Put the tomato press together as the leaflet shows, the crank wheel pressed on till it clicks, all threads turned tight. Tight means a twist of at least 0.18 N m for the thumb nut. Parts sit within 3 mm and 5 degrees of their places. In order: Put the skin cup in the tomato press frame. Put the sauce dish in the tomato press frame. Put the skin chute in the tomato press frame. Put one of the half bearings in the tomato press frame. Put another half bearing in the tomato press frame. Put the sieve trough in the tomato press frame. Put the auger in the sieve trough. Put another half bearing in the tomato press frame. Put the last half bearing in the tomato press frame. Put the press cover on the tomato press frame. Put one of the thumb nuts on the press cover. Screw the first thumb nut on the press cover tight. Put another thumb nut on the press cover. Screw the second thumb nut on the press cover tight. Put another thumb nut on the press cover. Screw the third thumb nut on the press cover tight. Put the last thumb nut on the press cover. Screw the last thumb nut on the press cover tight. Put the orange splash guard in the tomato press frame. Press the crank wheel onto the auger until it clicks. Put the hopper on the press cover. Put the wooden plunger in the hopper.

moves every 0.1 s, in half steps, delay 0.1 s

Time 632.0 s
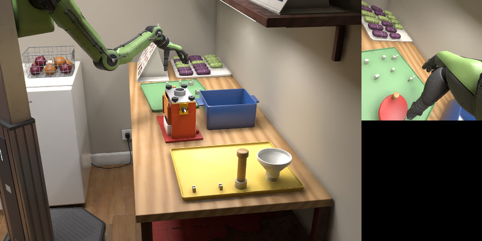C525 R491655742509600504579491561096t515488623i521606624m504607625r488606622e419622672

R480596501490500516500
R486584500494500510500
R494564500
R498534500
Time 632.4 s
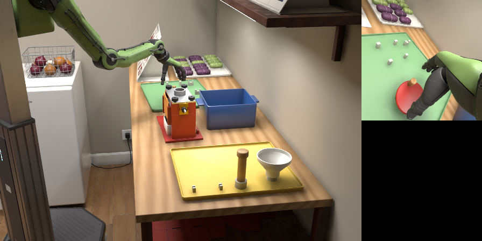C525 R487674742500600499579500561096t515488623i521606624m504607625r488606622e418622674

R500510500
hold
hold
R500498500500500500500
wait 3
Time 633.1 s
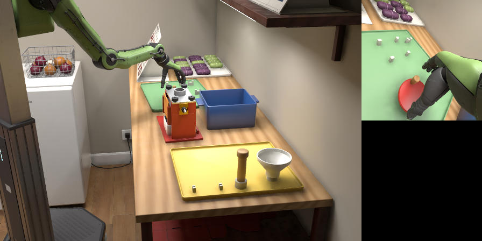C525 R488674742500600499579500561096t515488623i521606624m504607625r488606622e418622674

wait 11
R500502498
R504516492500502500500
R506534486500504500500
R504548490
R502554496
